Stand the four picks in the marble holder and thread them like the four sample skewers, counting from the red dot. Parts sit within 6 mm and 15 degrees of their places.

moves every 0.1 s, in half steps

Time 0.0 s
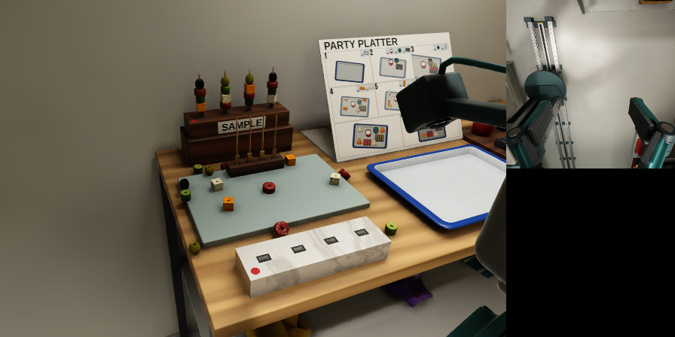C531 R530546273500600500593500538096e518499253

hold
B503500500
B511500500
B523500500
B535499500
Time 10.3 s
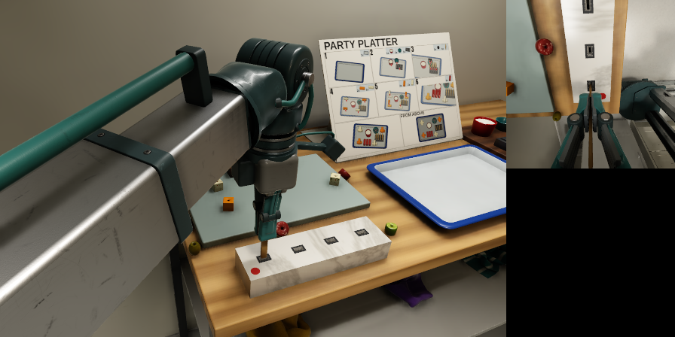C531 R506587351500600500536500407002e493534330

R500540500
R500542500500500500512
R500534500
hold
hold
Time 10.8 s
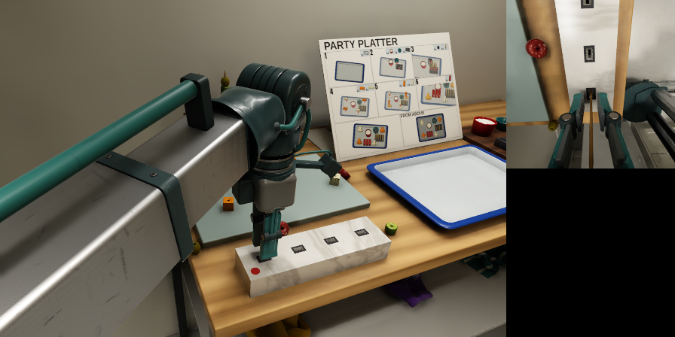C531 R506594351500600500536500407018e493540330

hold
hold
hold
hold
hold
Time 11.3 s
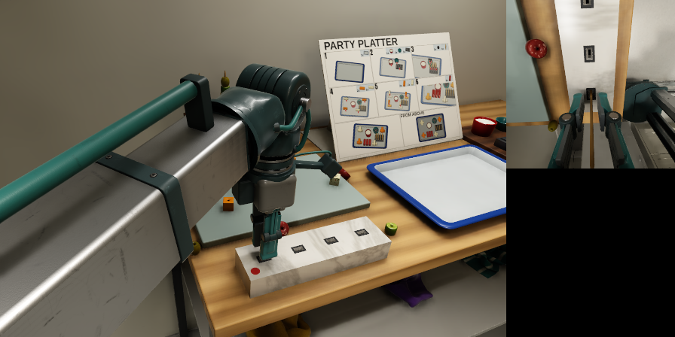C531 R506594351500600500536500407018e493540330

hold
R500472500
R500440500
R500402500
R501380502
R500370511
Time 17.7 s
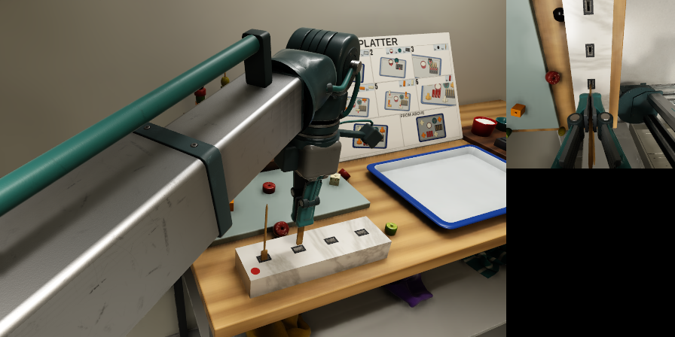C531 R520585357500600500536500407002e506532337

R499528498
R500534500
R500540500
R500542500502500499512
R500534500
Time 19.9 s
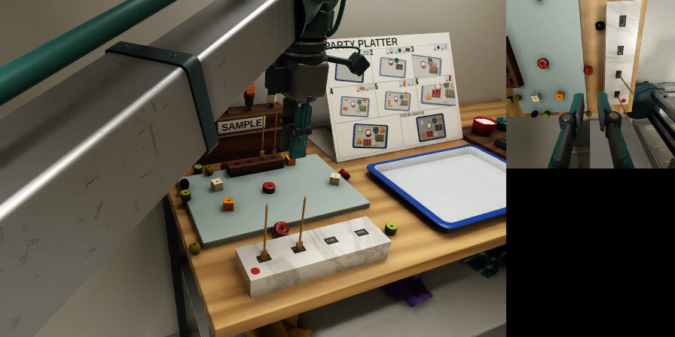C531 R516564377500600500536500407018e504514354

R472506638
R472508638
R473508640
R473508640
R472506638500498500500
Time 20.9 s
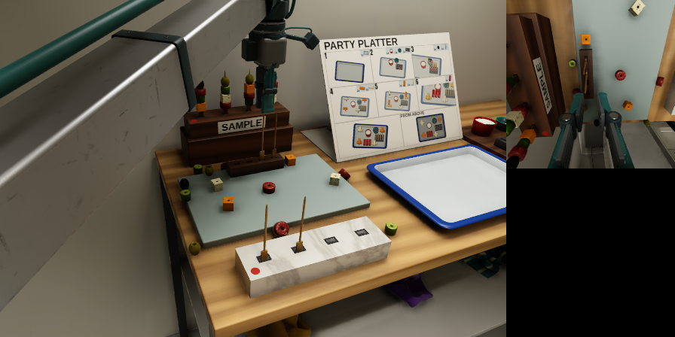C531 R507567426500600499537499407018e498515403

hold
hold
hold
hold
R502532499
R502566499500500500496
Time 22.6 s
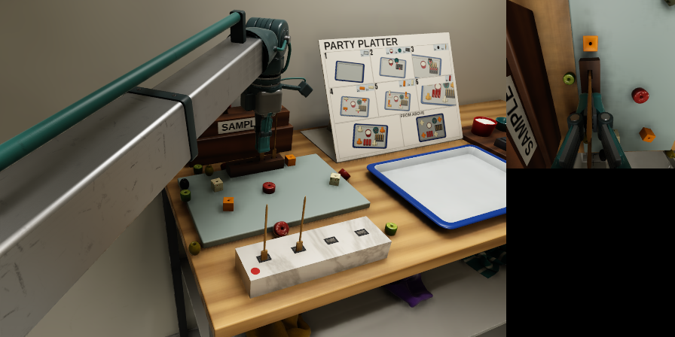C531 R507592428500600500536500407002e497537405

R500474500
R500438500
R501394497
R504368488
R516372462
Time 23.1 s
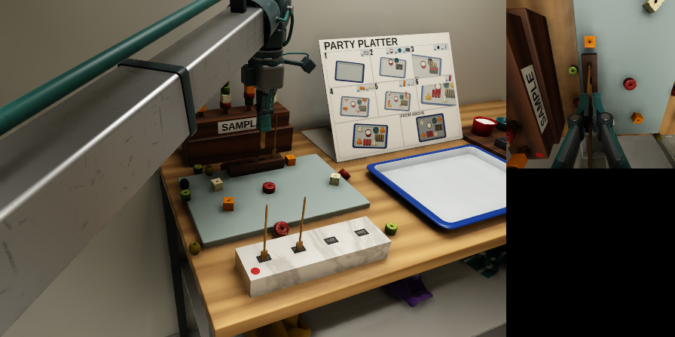C531 R507576427500600500537500407002e497526404

R529390434
R542428401
R550468381
R556500368
R558518363
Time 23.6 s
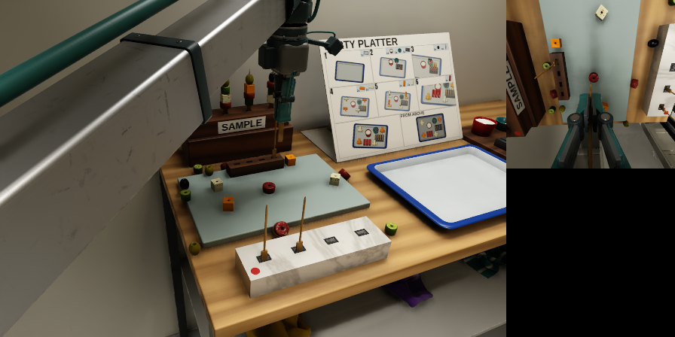C531 R514565409500600500536500407002e504514387

R557526361
R557530361
R558530363498502501500
R558532363
R557538366
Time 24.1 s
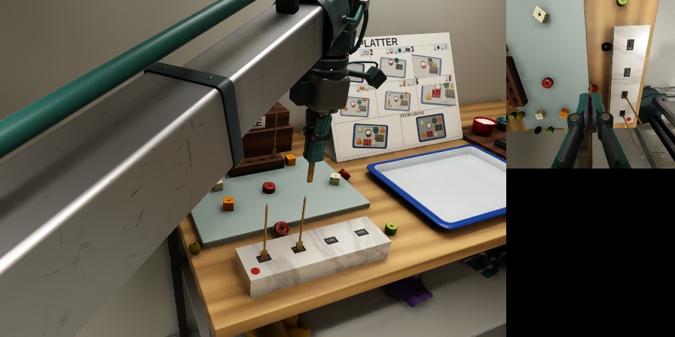C531 R527571379500600500536500407002e513519360

R553548374
R542564401
R527572435
R513558465
hold
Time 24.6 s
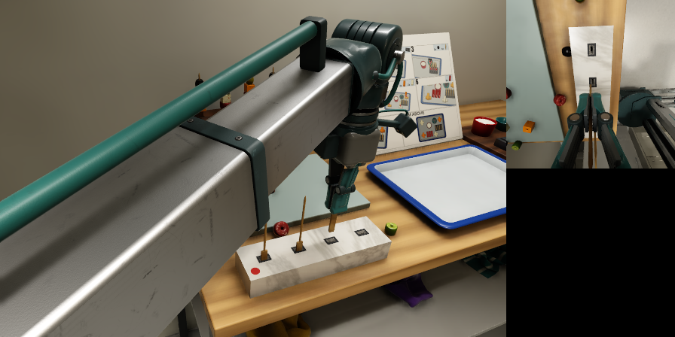C531 R534583362500600500536500407002e519530343

hold
hold
hold
R500510500
R500518500
R500528500
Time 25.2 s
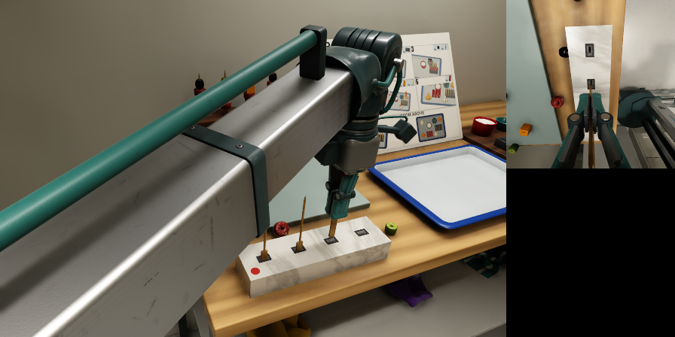C531 R534585362500600500536500407002e519532342

R500536500
R500542500
R500542500500500500512
R500532500
hold
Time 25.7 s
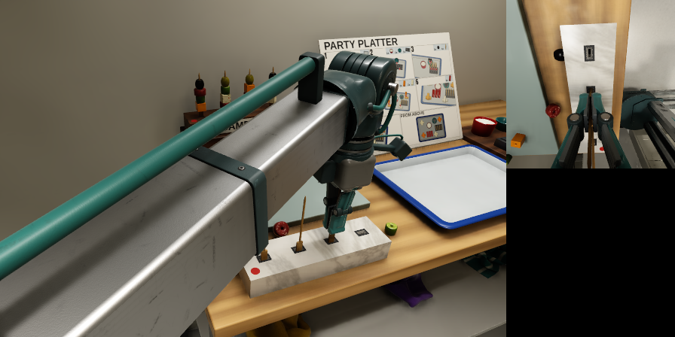C531 R534592362500600500536500407006e519539342

hold
hold
R500502500
hold
hold
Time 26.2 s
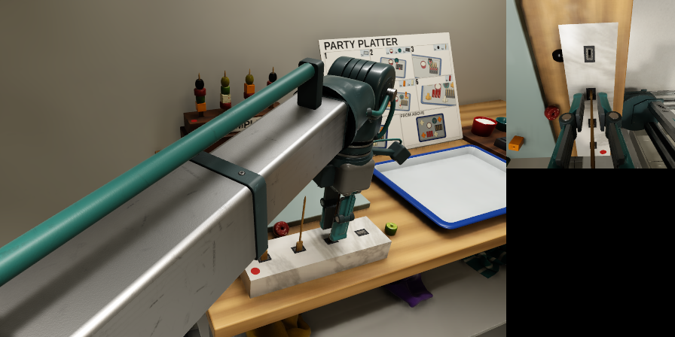C531 R534594362500600500536500407018e519540342

hold
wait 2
R500472500
R500442500
R500404500
R501382502
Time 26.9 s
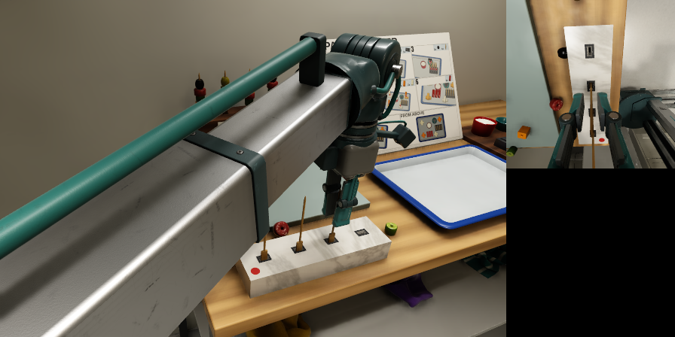C531 R534586362500600500536500407018e519533342

R497370510
R493374522
R482406556
R471444590
R465478618
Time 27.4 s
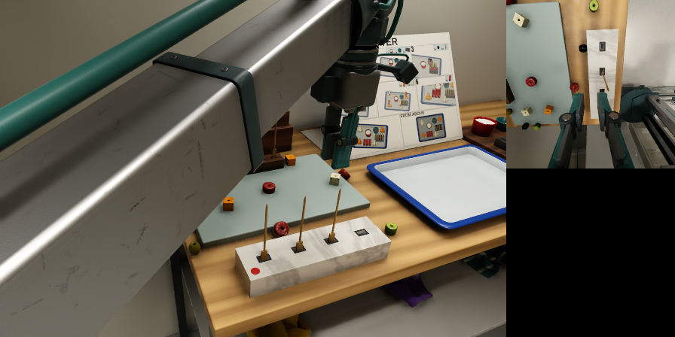C531 R532565369500600500536500407018e518514349

R461496630
R460504632
R458506633
R458508635
R458506635502498499500
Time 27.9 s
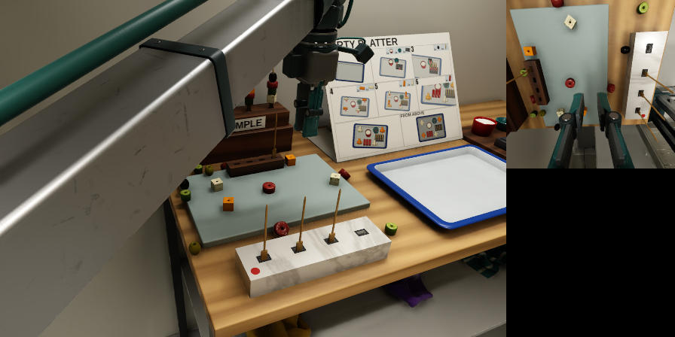C531 R523565398500600499536499407018e512514374

R458506635
R460506632
R461508630
R462508621
R470506597
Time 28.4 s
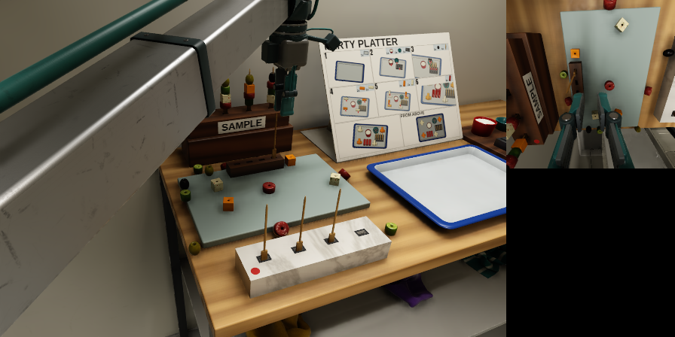C531 R516566422500600500536500407018e506514399

R478504568
R489500538
hold
hold
R499500503
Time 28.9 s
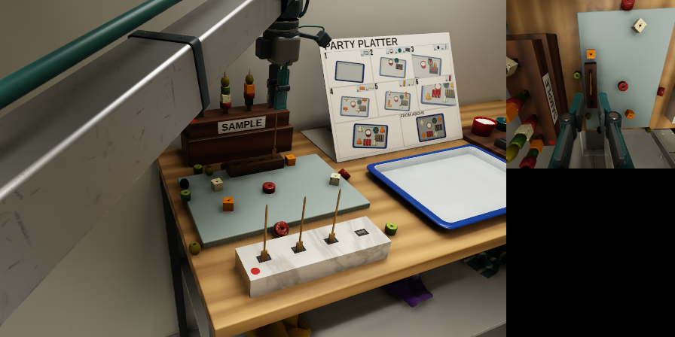C531 R513567431500600500536500407018e504515408

hold
hold
R500532500
R500566500500500500496
R500604500
R500622500500500500495
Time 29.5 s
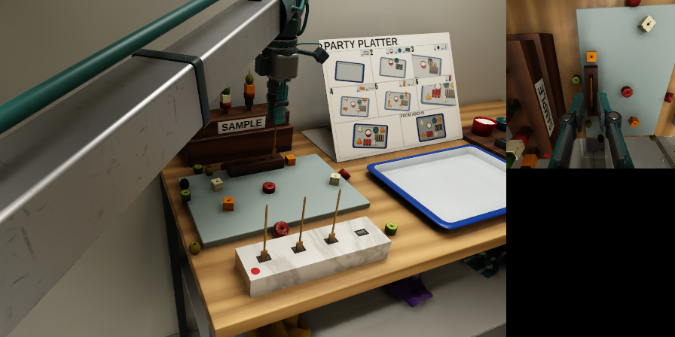C531 R513575431500600500537500407018e504522408

R500616500
R500596500500500500487
R500560500
R499532498
R500518500
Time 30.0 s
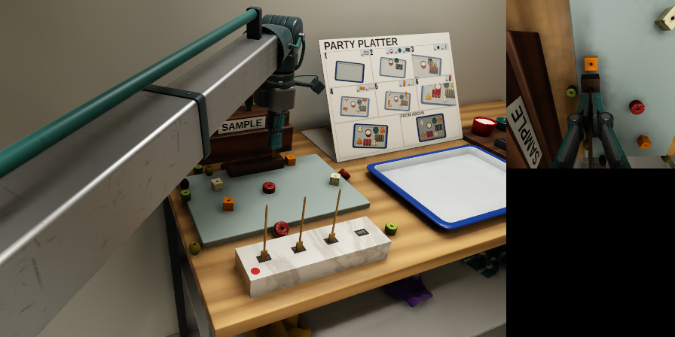C531 R513591430500600500536500407003e504537408

hold
hold
hold
R500474500
R500440500
R500396500
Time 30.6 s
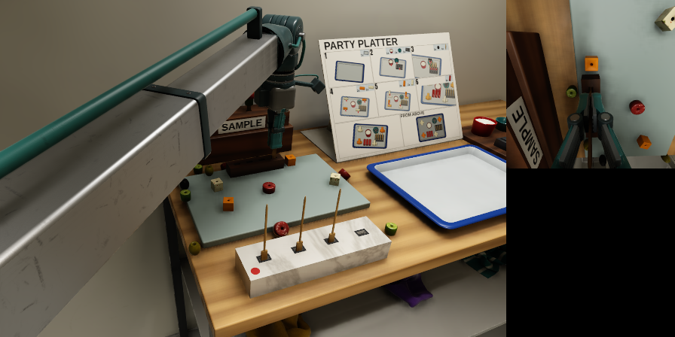C531 R513589431500600500536500407002e504535408

R502366495
R511358483
R520362463
R537388433
R552422404
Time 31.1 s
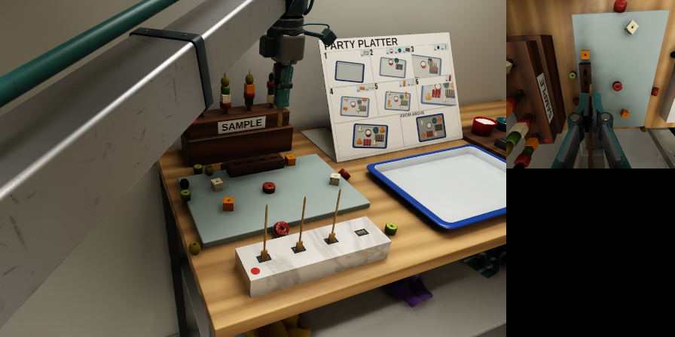C531 R515565427500600500537500407002e506511403

R564464385
R569494374
R571516369
R573528368
R571532369
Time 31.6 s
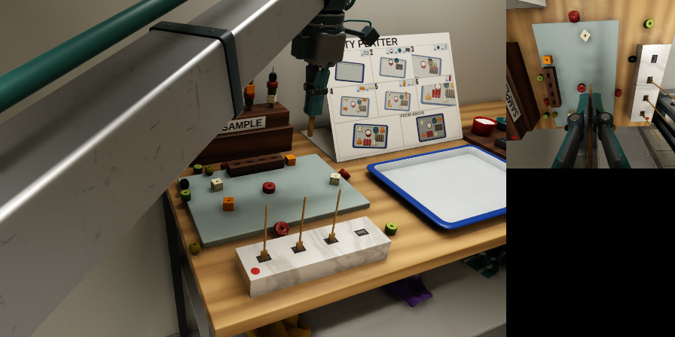C531 R529560401500600500537500407002e517509380

R571532369500502500500
R572534371
R570540374
R563562387
R552584404
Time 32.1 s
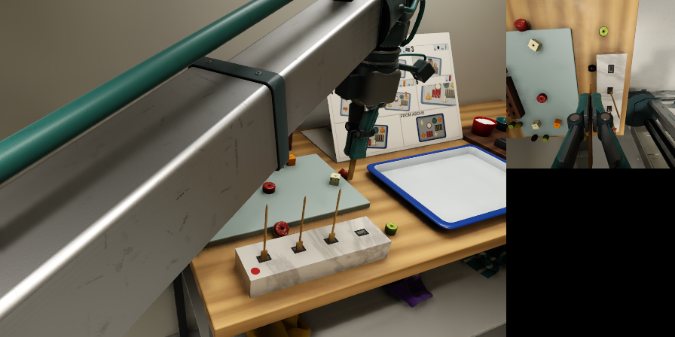C531 R542567378500600501536501407002e529517356

R536596436
R521594464
R508564486
R502536495
hold
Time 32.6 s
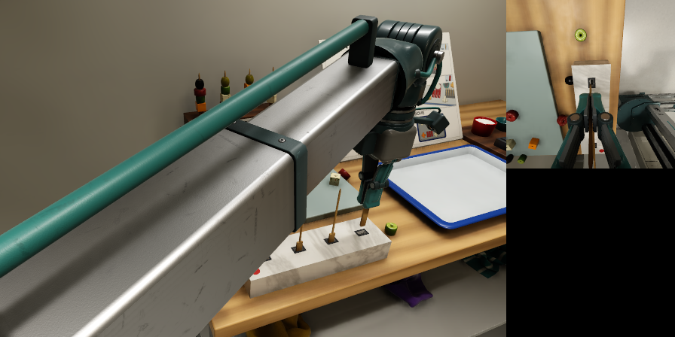C531 R548584367500600500536500407002e532530348

hold
hold
hold
R500508500
R499518498
R499528498
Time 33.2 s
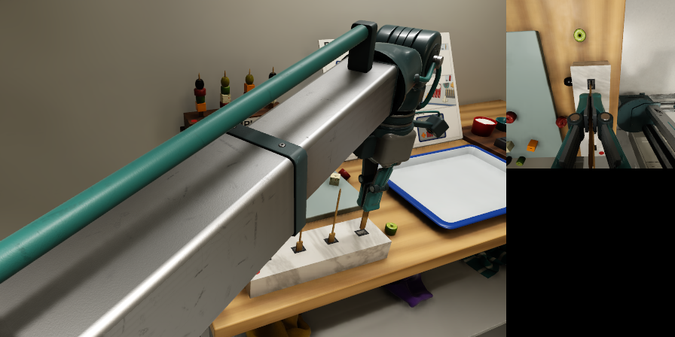C531 R548585367500600500536500407002e532532348

R499536498
R500540500
R500542500500500500512
R500532500
R500520500
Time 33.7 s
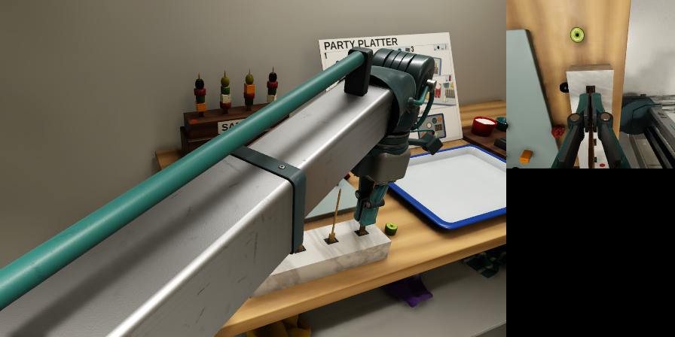C531 R548593367500600500536500407004e532538348

hold
hold
hold
hold
hold
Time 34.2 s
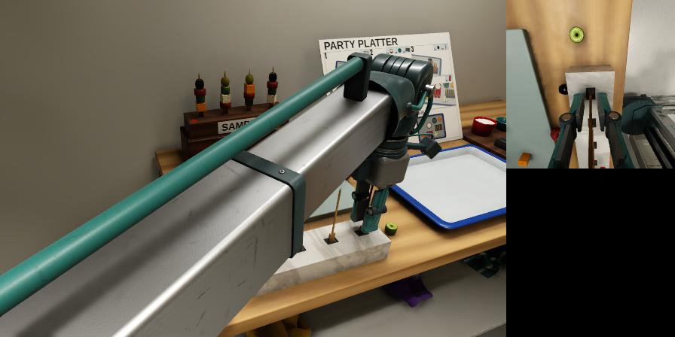C531 R548594367500600500536500407018e532539348

R500470500
R500438500500502500503
R500398500500508500500
R496378501500512500506
R483374506500514500500
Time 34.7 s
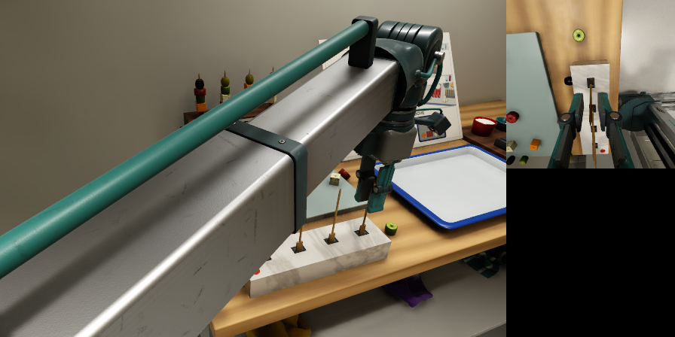C531 R548583367500600500534500406020e532528348

R462388514500516500503
R431438526498516501500
R403490538498516501503
R384532545500516500500
R375550548500516500500
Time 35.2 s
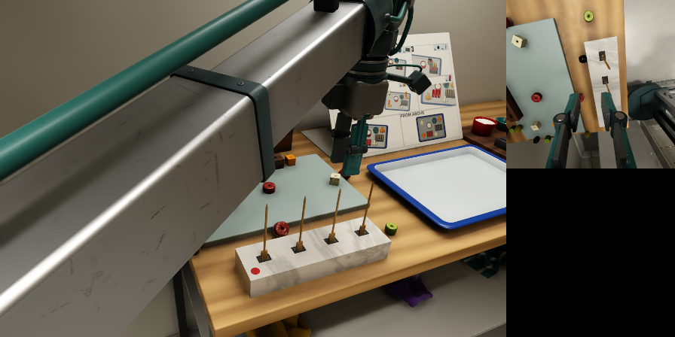C531 R534569373500600500522500403029e520518353

R372556547500516500500
R372556547500516500505
R374558547500516500500
R374556547501516502503
R375556548501516502500
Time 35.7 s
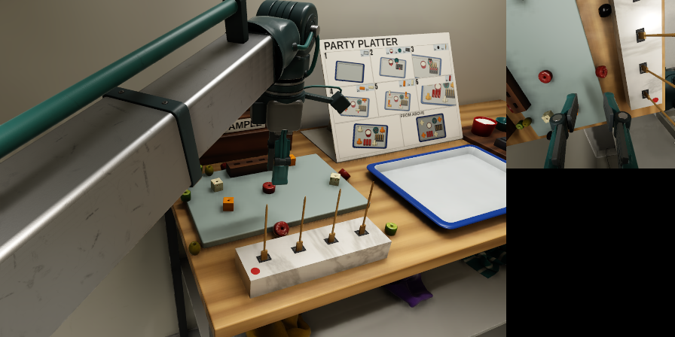C531 R511580381501600500512500401035e497528361

R379558547501516502500
R399562538500514500500
R429566526500512500500
R461552515
hold
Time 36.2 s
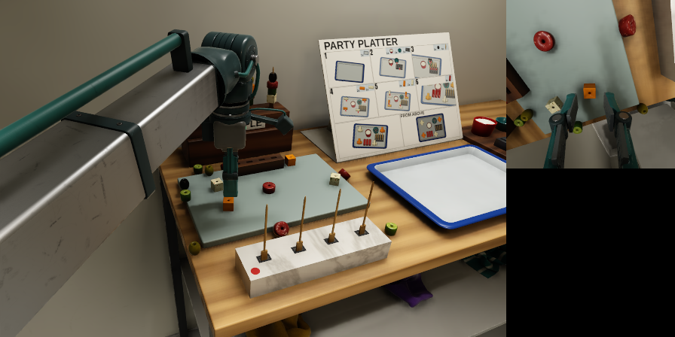C531 R491592389500600499502499400036e481539367

hold
hold
hold
R500518500
R500536500
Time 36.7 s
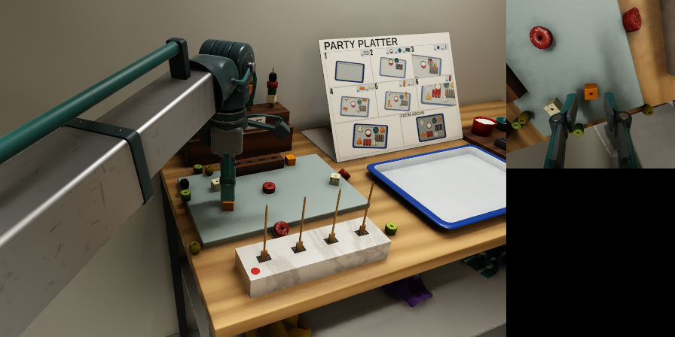C531 R490595390500600500501500400036e481540367

R500548500
R500546500500500500478
R500534500
R500520500
hold
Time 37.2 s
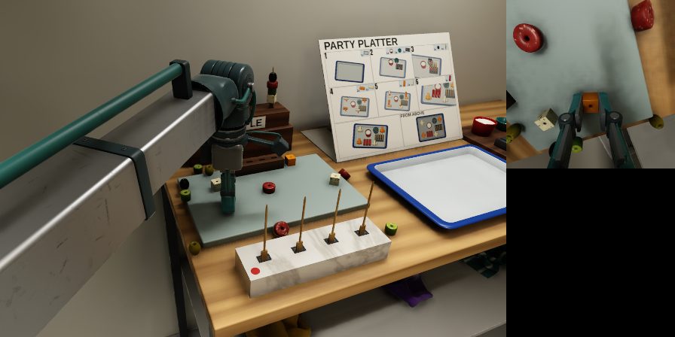C531 R490602390500600500501500400019e481547367

hold
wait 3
R500472500
R502440495500496500500
R509406478500488500500
R519392454500482500500
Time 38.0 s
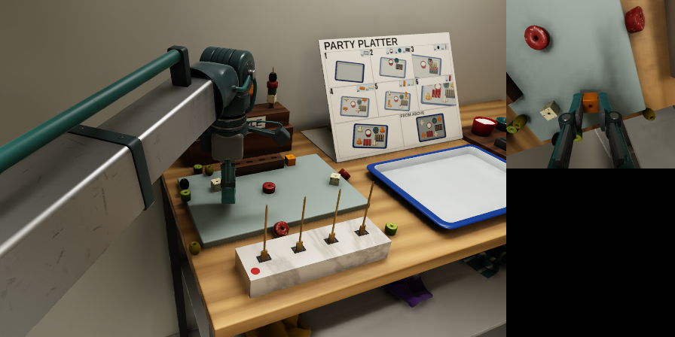C531 R490595389500600500503500400019e481541366

R529392429500476500500
R538398411500474500500
R540404402500474500500
R543408399500474500500
R544416394500474500500
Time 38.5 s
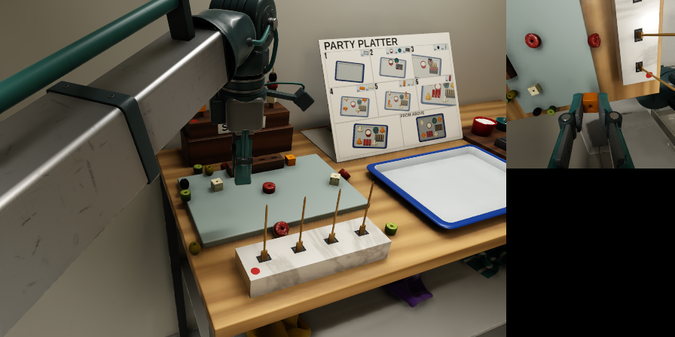C531 R497575373500600500520500402019e486523350

R544428390498474501500
R542448395498478501500
R540468406498482501500
R528484436499488498500
hold
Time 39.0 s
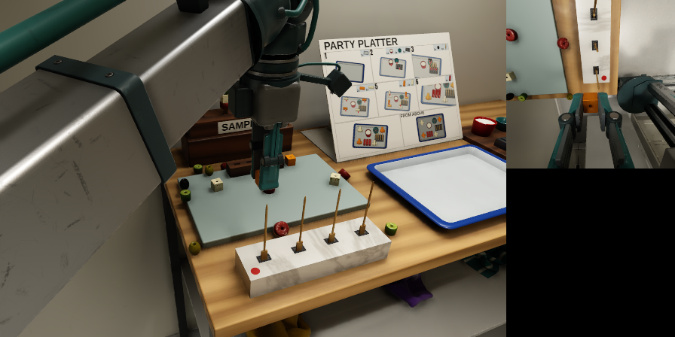C531 R505564353499600500535501406019e493515332

R506498487
hold
hold
hold
R499522498
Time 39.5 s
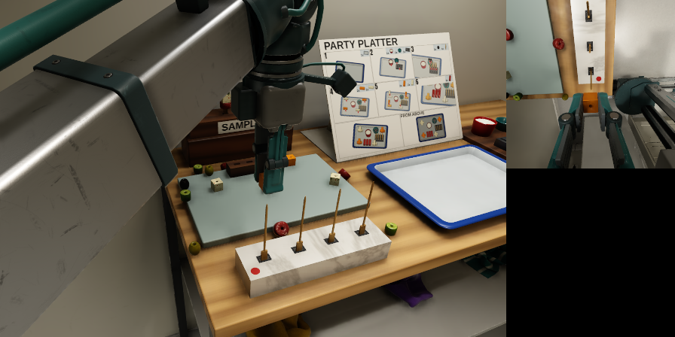C531 R506564351500600500536500407019e493515331

R499540498
R499550498
R500548500
R500558500
R500574500
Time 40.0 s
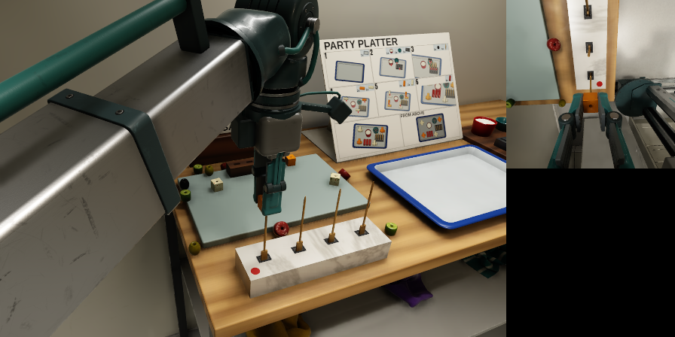C531 R506574351500600500536500407019e493522330

R500590500
R500596500
R500584500
R500566500500500500510
R500542500
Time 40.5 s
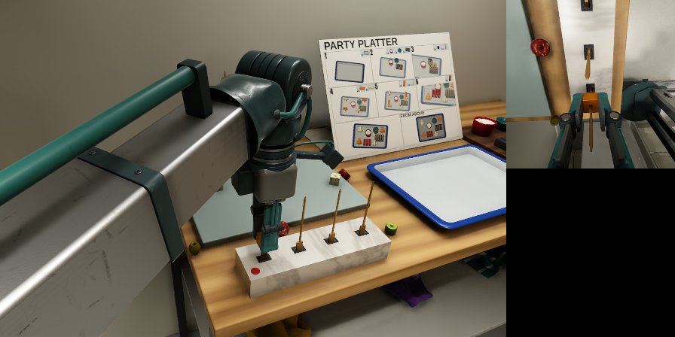C531 R506590351500600500536500407019e493537330

hold
hold
R500502500
hold
hold
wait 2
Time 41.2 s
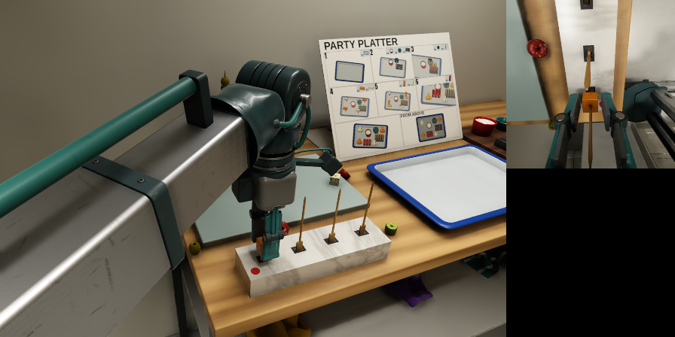C531 R506593351500600500536500407029e493539330

R500472500500498500500
R500442500500496500500
R500404500500488500500
R497384503500478500503
R488378513500472500500
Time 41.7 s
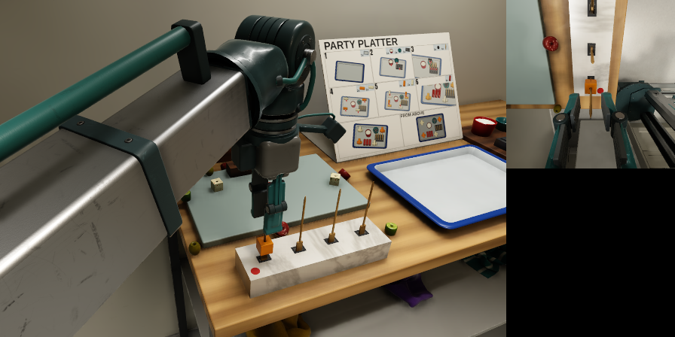C531 R506578351500600500542500409030e493529330

R476390528500468500500
R456438553500468500500
R436490575500466500500
R423532591498466501500
R418550596498466501503
